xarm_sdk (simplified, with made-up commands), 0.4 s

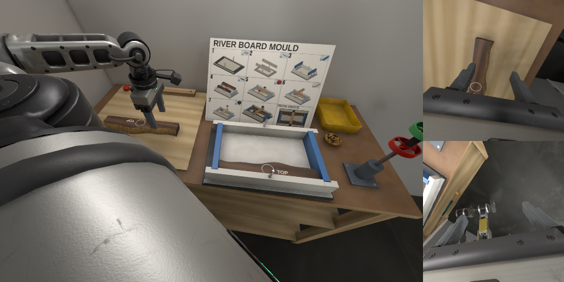R 371 -281 262, 0 0 -100, 0 -100 0, 110. L 244 460 116, 0 -1 -100, -79 -61 0, 70. Base. Head 45 52. Camera 93 53 487, 43 44 -79, 71 -70 0
right.set_servo_cartesian([370.8, -281.4, 261.6, 180.0, 0.0, -0.1])
right.set_gripper_position(850)
left.set_servo_cartesian([243.7, 460.1, 116.3, 180.0, -0.4, -52.6])
left.set_gripper_position(538)
base.move(0.0, 0.0, 0.0)
head.move(45.3, 51.8)

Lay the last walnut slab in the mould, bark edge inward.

right.set_servo_cartesian([370.8, -281.4, 261.1, 180.0, 0.0, -0.1])
left.set_servo_cartesian([196.6, 559.3, 93.4, 179.9, 0.1, -53.1])
